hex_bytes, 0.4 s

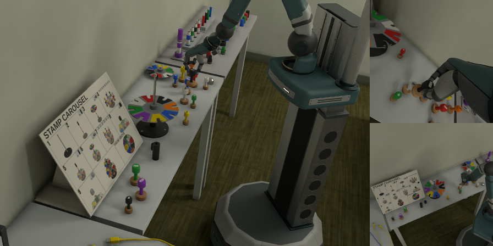R 112 913 1780, 0 100 1, -95 0 32, 12, tips 15 27 124, 15 65 125, 6 44 66. Base. Camera 1071, 5 55 83, 100 -9 0

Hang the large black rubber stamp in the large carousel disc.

BFF9578CC7F88015CDFFF80080080080080080080180D7D9800800800
